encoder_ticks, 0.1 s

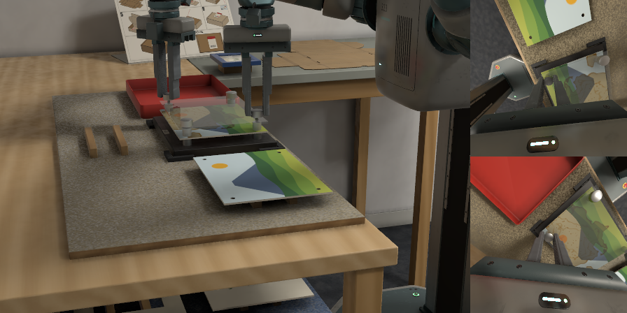R joints 103 25 -94 92 -79 91 -152, 627 -96 91, 0 0 -100, -63 77 0, 24. L joints 134 23 -129 121 119 -57 154, 483 108 91, 0 0 -100, 98 -21 0, 24. Torso joints 580. Base. Camera 882 1460 452, -24 -92 -31, -97 26 -1
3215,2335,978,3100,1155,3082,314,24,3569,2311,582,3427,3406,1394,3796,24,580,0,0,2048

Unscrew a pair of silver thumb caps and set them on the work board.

3225,2334,984,3096,1163,3091,313,18,3578,2315,590,3424,3419,1381,3787,18,580,0,0,2048
